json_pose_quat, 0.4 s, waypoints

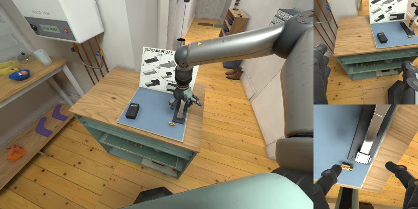R 533 -240 123, 0 -12 -99, -7 -99 12, 79, tips 0 -54 145, 23 102 129, 0 43 147, -23 103 129. L 356 429 397, 70 -51 -50, -62 -78 -9, 126, tips 0 76 145, 23 -74 147, 0 -74 147, -23 -74 147. Head -11 48. Camera 130 -14 629, 65 -13 -75, -20 -98 0
{"right": {"position": [0.533, -0.240, 0.123], "rotation": [0.059, 0.998, -0.035, 0.000], "gripper": 0.079, "thumb": [0.000, -0.054, 0.145], "index": [0.023, 0.102, 0.129], "middle": [0.000, 0.043, 0.147], "ring": [-0.023, 0.103, 0.129]}, "left": {"position": [0.356, 0.429, 0.397], "rotation": [0.127, 0.808, -0.309, 0.484], "gripper": 0.126, "thumb": [0.000, 0.076, 0.145], "index": [0.023, -0.074, 0.147], "middle": [0.000, -0.074, 0.147], "ring": [-0.023, -0.074, 0.147]}, "head": [-0.197, 0.840]}

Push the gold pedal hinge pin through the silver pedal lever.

{"right": {"position": [0.520, -0.227, 0.123], "rotation": [0.079, 0.991, 0.105, 0.009], "gripper": 0.050, "thumb": [0.000, -0.040, 0.145], "index": [0.023, 0.103, 0.130], "middle": [0.000, 0.024, 0.147]}, "left": {"rotation": [0.126, 0.809, -0.307, 0.485]}}
